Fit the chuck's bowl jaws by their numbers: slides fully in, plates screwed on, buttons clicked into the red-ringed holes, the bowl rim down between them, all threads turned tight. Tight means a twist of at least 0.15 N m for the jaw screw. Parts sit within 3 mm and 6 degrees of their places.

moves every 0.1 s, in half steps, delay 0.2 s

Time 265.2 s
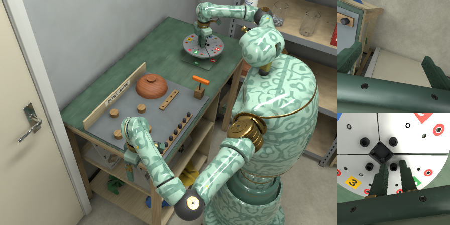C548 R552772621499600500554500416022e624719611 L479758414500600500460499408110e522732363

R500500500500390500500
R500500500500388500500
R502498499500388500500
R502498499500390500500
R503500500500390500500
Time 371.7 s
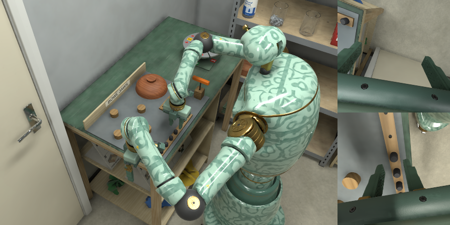C548 R515780482500600500588500453035e544714548 L479759414500600500460499408110e522731363

R502544499
R500540500
R500528500
R503514500
R503504500
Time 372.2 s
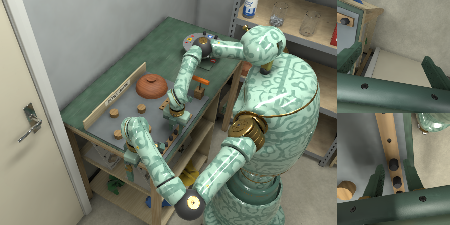C548 R515790482500600500588500453035e544720547 L479759414500600500460499408110e522731363

hold
R500500500500500500465
hold
hold
hold
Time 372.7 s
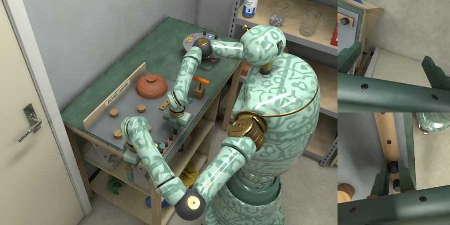C548 R516791482500600500588500453016e544722547 L479759414500600500460499408110e522731363

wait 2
R500486500
R502472506
R506458529
R510452556
R514446579
R517446593
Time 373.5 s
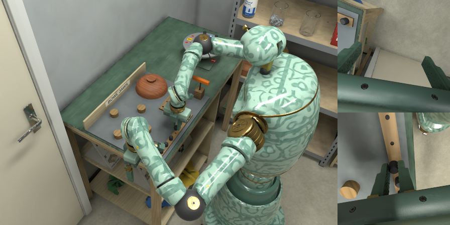C548 R516784488500600500588500453016e545716553 L479759414500600500460500408110e522731363

R517448600e541470588
R519448601e546474584
R517448600
R517448600
R519448601
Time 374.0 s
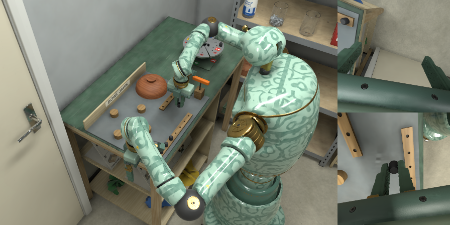C548 R520772510499600499589500454016e554710571 L479759414500600500460500408110e522731363

R519450601
R518456604
R518464607
R518472610
R519478611500500497500
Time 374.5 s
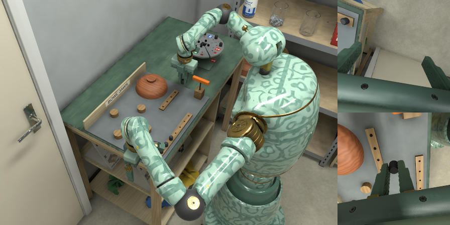C548 R524759536499600499589500454016e570704590 L479758414500600500460500408110e522731363

R520486613
R520494613
R519498614
R517498613
R519500611
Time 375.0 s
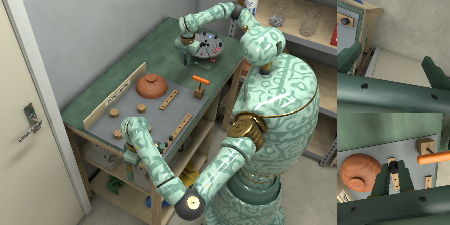C548 R529755568500600499589499454016e591706604 L479758414500600500460500408110e522731363

R519500611
R520500613
R520500613
R519500611
R519500611
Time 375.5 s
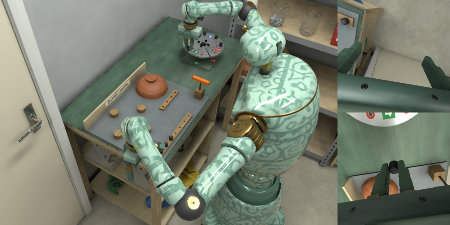C548 R533755594500600499589499454016e602710608 L479758414500600500460500408110e522731363

R519502611
R519508611500500500500
R518514610
R516520608
R516524598
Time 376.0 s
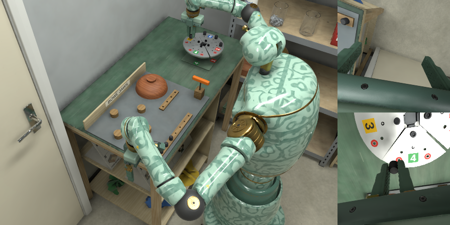C548 R538757626500600498589499454016e607714609 L479758414500600500460499408110e522731363

R513528585
R510524562
R505516537
R501508517
hold
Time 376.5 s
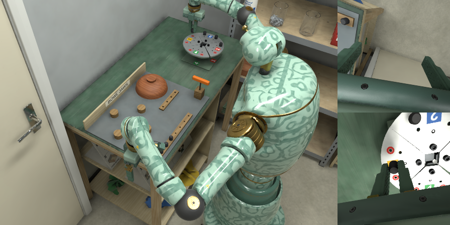C548 R541763645500600498589499454016e603717609 L479758414500600500460499408110e522731363

hold
hold
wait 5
R504508505
R508520509
R508528509
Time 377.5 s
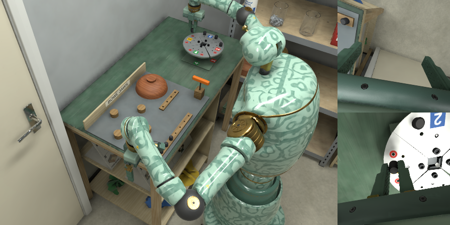C548 R541764646500600499589499454016e602718609 L479758414500600500460499408110e522731363

R505530506
R503524503
R502516499
R502508499
hold
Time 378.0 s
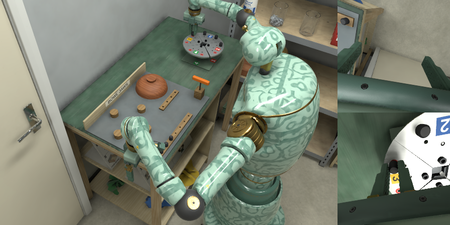C548 R542770648500600499589499454016e602721609 L479758414500600500460499408110e522731363

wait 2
R500504500
R500510500
R502516499
R502522499
R502526499
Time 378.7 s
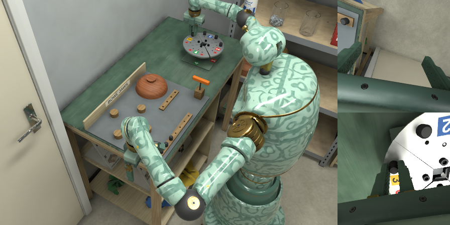C548 R542772648500600499589500454016e602722609 L479758414500600500460499408110e522731363

R500530500
hold
hold
hold
R502514499
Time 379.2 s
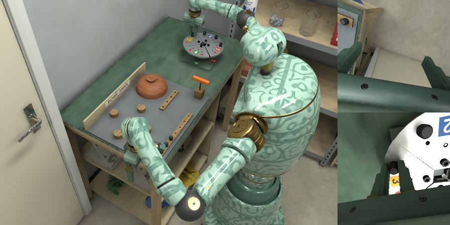C548 R542773648500600500589500454017e602722609 L479759413500600500460500408110e522731363

R502502496
R502500496499498498500
R502498496
R502496496
R502494496
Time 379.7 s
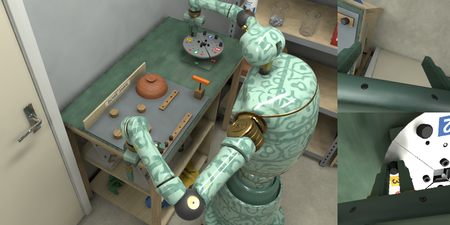C548 R542772648500600500589500454017e603722609 L479759414500600499460499408110e522731363

hold
hold
hold
R500498497
R500500500499500498516
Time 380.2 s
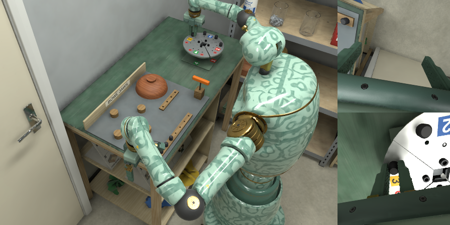C548 R542772647500600500589500454017e603722609 L479758414500600499460499408110e522731363

hold
hold
hold
R500498500
R500488500
R502474499
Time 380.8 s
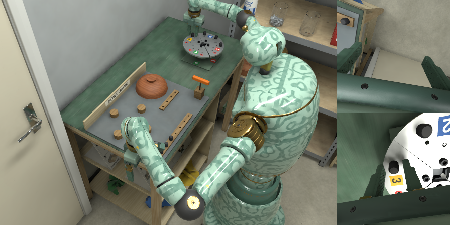C548 R542772647501600499589499454033e602722609 L479758414500600500460499408110e522731363

R502454499
R502440499
R500446500
R500464500
R500482500
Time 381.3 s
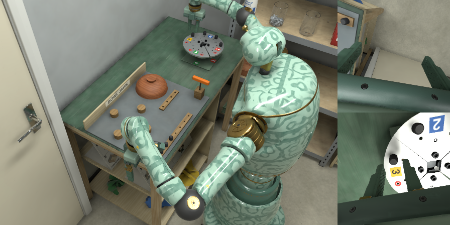C548 R542762647501600499589499454033e602718609 L479758414500600500460499408110e522731363

hold
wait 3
B500501500
B503509503
B507523509
B511538515
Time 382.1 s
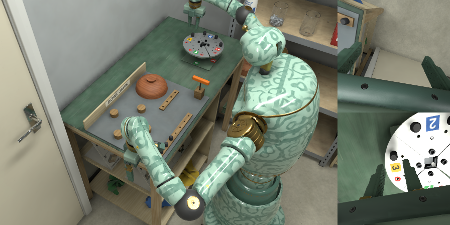C548 R542759647501600499589499454033e600716608 L479758414500600499460499408110e522731363

B513548519
B514551519
B513547517
B510536513
B506520508
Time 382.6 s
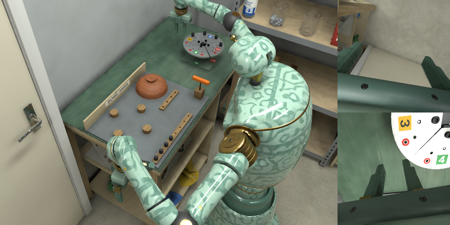C548 R517759625501600499592499460033e576716587 L468759388500600500466500406110e513731337

hold
hold
hold
R500498497
hold
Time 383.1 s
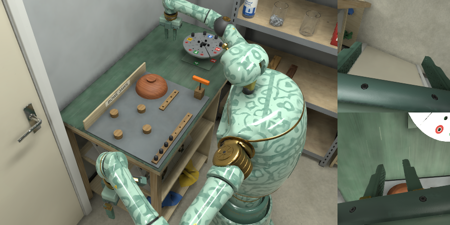C548 R510759617501600499592499461033e571716583 L465758380500600500468499405110e512731332

hold
hold
hold
hold
R501500486
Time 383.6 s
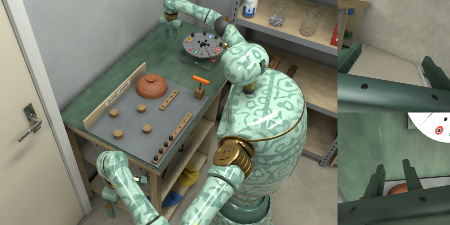C548 R510759617501600499592499461033e571716583 L465758380500600499468499405110e512731332

R501504470
R500508443
R501512419
R500514399
R501514391
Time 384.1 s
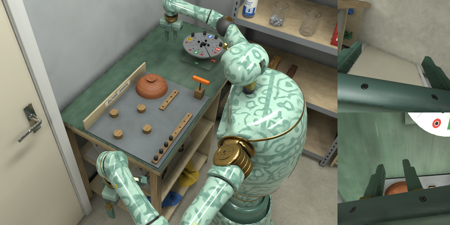C548 R510760611501600500592499461033e575717584 L465758380500600499468499405110e512731332

R500516386
R500516383
R500516383498500501500
R500514383
R498516385
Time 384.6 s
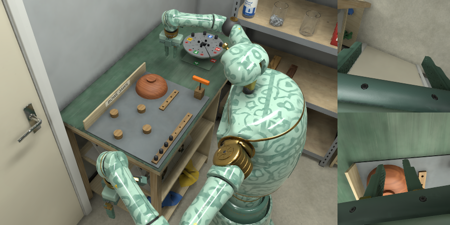C548 R510764584501600500592499461033e581718586 L465758380500600499468499405110e512731332

R498516385
R498516385
R500514383e456492487
R500514383e446490482
R498514385
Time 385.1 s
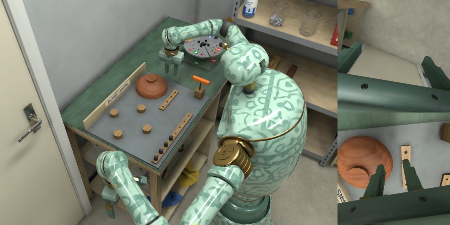C548 R510769551501600500592499461033e573718583 L465758380500600499468499405110e512731332

R498516385
R500516386
R500516386
R498516385
R500516383500500503500
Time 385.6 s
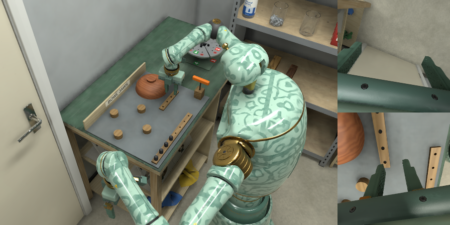C548 R510773524501600500592499461033e559717577 L465758380500600499468499405110e512731332

R500516386
R500514386
R498514388
R499514395
R499512408
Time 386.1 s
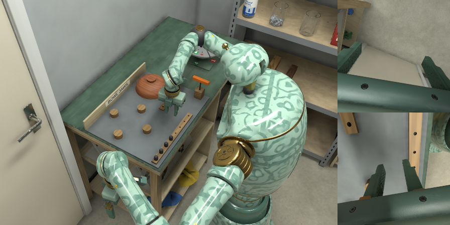C548 R510777495500600500592500461033e539716561 L465758380500600499468499405110e512731332

R500510430
R499506454
R501502479
hold
hold
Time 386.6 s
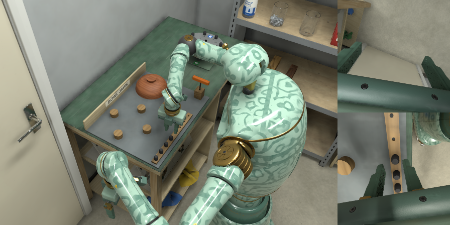C548 R510780474500600500592500461033e527716544 L465759379500600499468499405110e512731332

hold
hold
hold
hold
R500510500e499516498
R500522500
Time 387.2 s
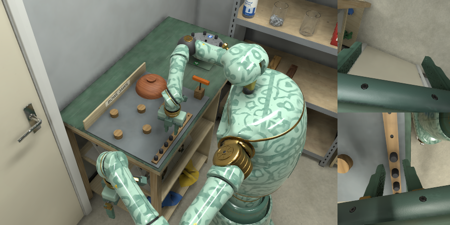C548 R510780473500600500592500461033e527716543 L465758380500600500468499405110e512731332

R500536500
R503544500
R503540500
R500528500
R500514500
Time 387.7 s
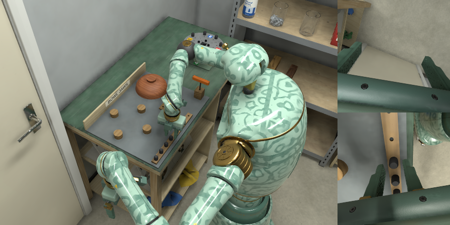C548 R510788473500600500592500461033e527722543 L465759380500600500468499405110e512731332

hold
hold
R500500500501500502468
hold
hold
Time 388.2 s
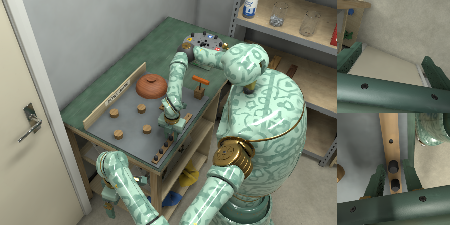C548 R510791473500600500592500461030e527725543 L465758380500600500468499405110e512731332

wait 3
R501486502
R501472507
R504458530
R511452558
R513448582499500498500
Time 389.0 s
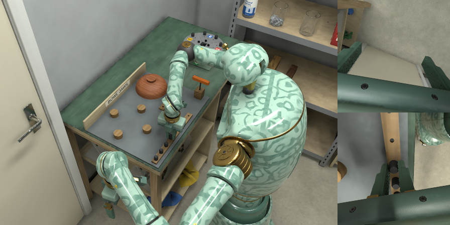C548 R510789474499600500592501461017e527723543 L465759380500600500468499405110e512731332

R515448597e560474580
R516450601
R517450603
R517450603
R517450603
